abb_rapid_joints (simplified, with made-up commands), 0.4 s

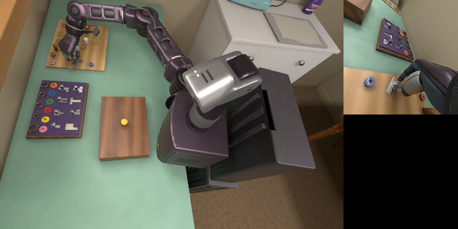R joints 94 61 -103 67 130 -68 -72, 529 -332 829, 0 0 -100, 38 93 0, 2, tips 12 27 105, 13 47 106, 5 37 60, -8 34 53, -17 33 48. Torso joints 524. Base. Camera 195 201 1490, -16 -47 -87, -97 -9 23
MoveAbsJ [94.0,61.3,-102.6,67.2,130.2,-67.7,-71.8], v10, fine, tool0;
g_MoveTo 2.0;
Set_thumb [12.3,27.3,105.1];
Set_index [13.4,46.8,105.8];
Set_middle [5.3,37.0,60.1];
Set_ring [-8.1,33.6,53.5];
Set_little [-17.5,32.8,48.4];
Set_torso [524.3];
Set_base [0.0,0.0,0.0];

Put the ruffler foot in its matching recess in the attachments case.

MoveAbsJ [100.1,65.0,-103.4,82.9,122.7,-61.0,-51.5], v200, fine, tool0;
g_MoveTo 0.5;
Set_thumb [12.6,31.8,104.1];
Set_index [13.4,43.8,104.7];
Set_middle [5.3,37.0,59.2];
Set_ring [-8.2,34.5,52.6];
Set_little [-17.2,32.8,48.2];
Set_base [-0.1,-0.1,0.0];
